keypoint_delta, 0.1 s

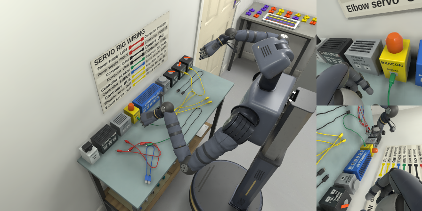R 287 900 1280, -53 75 40, -59 1 -80, 9, tips 15 30 124, 15 64 126, 6 43 74, -10 40 66, -21 38 59. L -67 1090 894, -6 95 30, 99 2 13, 9, tips 16 -29 124, 16 -64 126, 7 -43 73, -10 -41 64, -21 -39 59. Base. Camera 1172, 0 73 68, 100 0 0

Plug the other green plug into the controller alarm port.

R500500500502500504497500497t500500500i500500500m500500500r500500500l500500500 L503498489525502481516503497t500500500i500500500m500499501r500500501l500500501
